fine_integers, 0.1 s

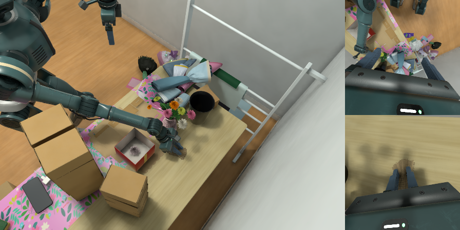R 695 -341 17, 58 -24 -78, -37 -93 0, 21. L 415 -3 464, 0 0 -100, 0 100 0, 110. Camera 521 -829 1197, 11 50 -86, 99 -9 8
69476,-34118,1677,27934,-5421,9906,2093,41506,-325,46364,12,31411,-43,11000

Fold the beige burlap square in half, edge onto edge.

69141,-34090,889,28022,-5413,9655,2020,41608,-359,46299,12,31423,-32,11000
